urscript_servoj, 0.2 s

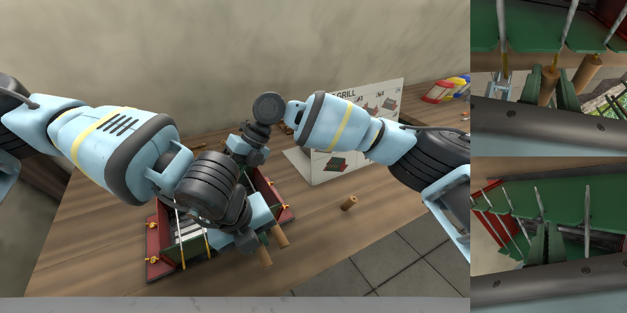R joints 111 23 -83 92 113 -78 -138, 449 11 122, -35 43 -83, 31 -78 -54, 4. L joints 128 19 -100 129 -89 54 129, 295 -48 111, -11 -40 -91, 34 -87 35, 21. Torso joints 397. Base. Head 0 47. Camera 198 0 481, 69 0 -73, 0 -100 0
servoj([1.9312, 0.3963, -1.4479, 1.6042, 1.9804, -1.3652, -2.4060]) # right
rq_move(247) # right
servoj([2.2256, 0.3245, -1.7504, 2.2472, -1.5560, 0.9454, 2.2473]) # left
rq_move(207) # left
set_torso([0.397])
set_base([0.000, 0.000, 0.0000])
set_head([0.0002, 0.8132])

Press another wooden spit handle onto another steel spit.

servoj([1.9305, 0.3960, -1.4493, 1.6037, 1.9802, -1.3671, -2.4081]) # right
rq_move(255) # right
servoj([2.2239, 0.3252, -1.7513, 2.2434, -1.5557, 0.9457, 2.2428]) # left
rq_move(254) # left
set_head([-0.0017, 0.8110])
